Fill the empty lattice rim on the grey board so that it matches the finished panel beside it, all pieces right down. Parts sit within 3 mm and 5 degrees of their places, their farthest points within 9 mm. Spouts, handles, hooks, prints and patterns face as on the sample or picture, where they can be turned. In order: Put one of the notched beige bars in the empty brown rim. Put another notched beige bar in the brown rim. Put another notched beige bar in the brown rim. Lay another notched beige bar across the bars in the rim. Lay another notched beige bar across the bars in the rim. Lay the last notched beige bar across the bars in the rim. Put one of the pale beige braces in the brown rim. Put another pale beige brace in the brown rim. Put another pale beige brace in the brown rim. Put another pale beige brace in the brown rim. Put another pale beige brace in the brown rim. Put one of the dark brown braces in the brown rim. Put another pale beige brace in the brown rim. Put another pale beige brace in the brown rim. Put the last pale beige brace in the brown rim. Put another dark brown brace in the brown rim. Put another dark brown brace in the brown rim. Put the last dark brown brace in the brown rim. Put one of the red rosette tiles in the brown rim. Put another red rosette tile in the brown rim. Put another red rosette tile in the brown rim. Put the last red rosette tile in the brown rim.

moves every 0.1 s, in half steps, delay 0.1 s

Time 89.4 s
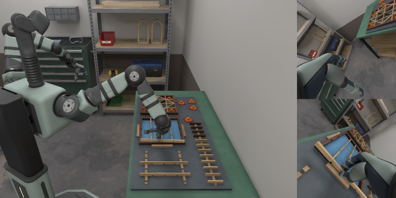C529 R516689484500600501499499600001t513530604i521544605m506544606r492535548e486587460 L387645588500600500450500413081t513510603i518411604m503411605r489410602e321560540

R498498608504500498500
R499498607
R499496607
R498496606502500497500
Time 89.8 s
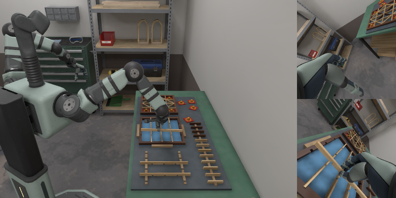C529 R516689507501600502499498600001t513530604i521544605m506544606r492535547e483588471 L387645588500600500450500413081t513510603i518411604m503411605r489410602e321560540

R496502594
R496506582
R498508557
R498510534501502498500
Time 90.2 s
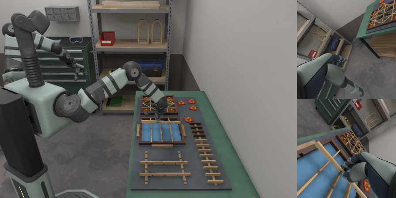C529 R516690528502600503499497600001t513530604i521544605m506544606r492535547e481591481 L387645588500600500450500413081t513510603i518411604m503411605r489410602e320560540

R499510514
R499508504503500500500
hold
hold
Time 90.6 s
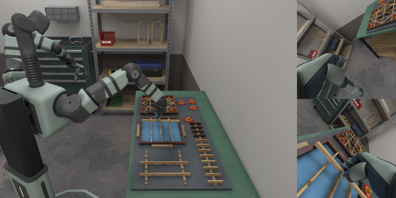C529 R516692533502600504500496600001t513530604i521544605m506544606r492535547e481594483 L387645588500600500450500413081t513510603i518411604m503411605r489410602e320560540

hold
hold
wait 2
R496500502494502495500t502515495i498494498r500501500
R493502505488504493500
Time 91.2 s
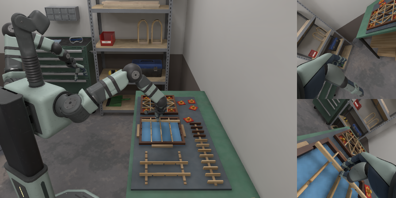C529 R516693533503600502500498600001t513530604i521544605m506544606r492536547e480594484 L387645588500600500450500413081t513510603i518411604m503411605r489410602e320560540

R492502504489504494500
R493502502494502495500
R497502500
R498504499
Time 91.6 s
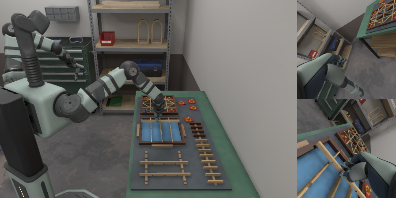C529 R515693534507600497502503600001t513531604i521545606m506544606r492536547e478593487 L387645588500600500450500413081t513510603i518411604m503411605r489410602e320560540

R500508497
R498510499
R497510500
R497510500
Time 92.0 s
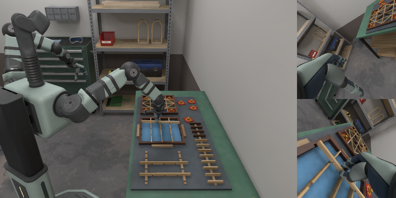C529 R515695534507600497502503600001t513531604i520545606m506544606r492536547e478594488 L387645588500600500450500413081t513510603i518411604m503411605r489410602e320560540

R497510498
hold
hold
hold
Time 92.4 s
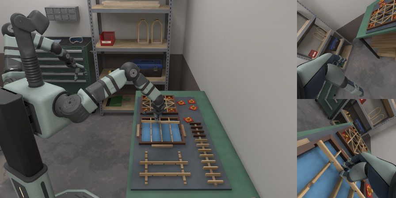C529 R515696534507600497502503600001t513531604i520544606m506544605r492536547e478595488 L387645588500600500450500413081t513510603i518411604m503411605r489410602e321560540

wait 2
R497504498
R497500498
R498498499
R498496499
R497494498500498500500
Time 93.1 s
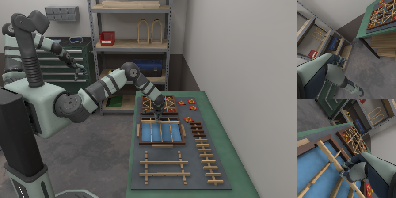C529 R515695534507600497502503600001t513530604i520544606m506544605r492536547e478594488 L387645588500600500450500413081t513510603i518411604m503411605r489410602e321560540

R497494498500494500500
R497494498501492498500
R497496498503494500500
hold
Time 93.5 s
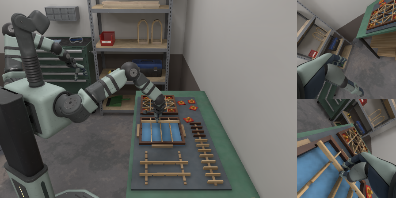C529 R515695534507600497498503600001t513530604i520544606m506544605r492536547e478594487 L387645588500600500450500413081t513510603i518411604m503411605r489410602e320560540

R498498499500498500500
hold
hold
hold
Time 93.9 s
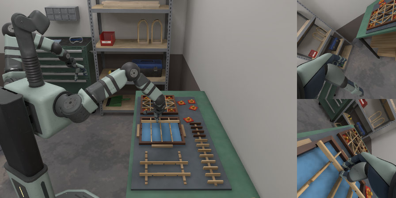C529 R515694533507600498496502600001t513530604i520544606m506544605r492536547e479594487 L387645588500600500450500413081t513510603i518411604m503411605r489410602e320560540

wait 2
R498500499502500501500
R498502499504500501500
R497504498
R497506498
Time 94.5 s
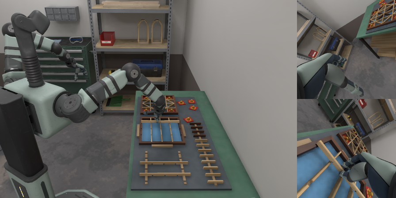C529 R515695533506600500496500600001t513530604i520544606m506544605r492536547e479595486 L387645588500600500450500413081t513510603i518411604m503411605r489410602e320560540

R498508499
R498508499
R498508499
hold
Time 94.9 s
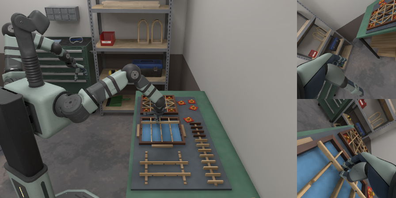C529 R515697533507600500496500600001t513530604i520544606m506544605r492536547e480596487 L387645588500600500450500413081t513510603i518411604m503411605r489410602e320560540

hold
Rt502516494m499493497
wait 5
R498506499t502522490i497491496m498490494
R498512499t503525488i497489495m498488493
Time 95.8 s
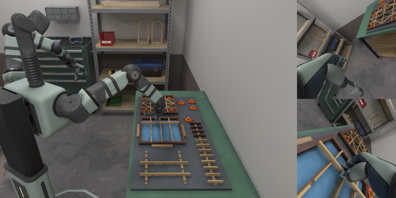C529 R515698533507600500496500600001t513531604i520544606m505544606r492536547e480597487 L387645588500600500450500413081t513510603i518411604m503411605r489410602e320560540

R498516499t503526487i497488495m499487493
R498518499
R498518499
R498512499
